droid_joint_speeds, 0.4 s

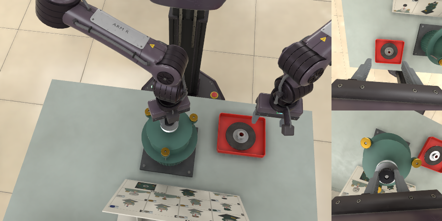R joints 102 9 -110 92 -71 11 145, 456 6 279, 0 -1 -100, -46 89 0, 33. L joints 121 61 -126 114 -76 10 -39, 433 296 321, 0 0 -100, 1 -100 0, 69. Torso joints 855. Base. Camera 842 75 1178, -42 -8 -90, -16 99 -2

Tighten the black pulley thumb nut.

[0.01, 0.01, 0.01, 0.01, 0.00, 0.00, 0.00, 0.57, 0.00, 0.00, 0.00, 0.00, 0.00, 0.00, 0.00, 0.37, 0.000, 0.000, 0.000, 0.000]
